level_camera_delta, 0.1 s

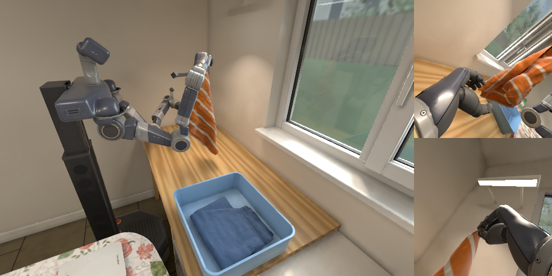R -21 123 1027, 17 38 91, 7 -93 37, 0, tips 14 44 124, 21 56 127, 4 42 123, -13 47 121, -28 49 109. L -134 429 1213, 21 12 -97, -98 -3 -21, 50, tips 15 -14 124, 21 -79 126, 4 -79 125, -12 -80 122, -28 -81 110. Base. Camera 1542, 0 46 89, 100 0 0

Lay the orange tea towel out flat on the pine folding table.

R500500500500491500500t505527486i498478491m500496498r500501500l500500500 L506494490495507498501t500500500i500500500m500500500r500500500l500500500 B500500500
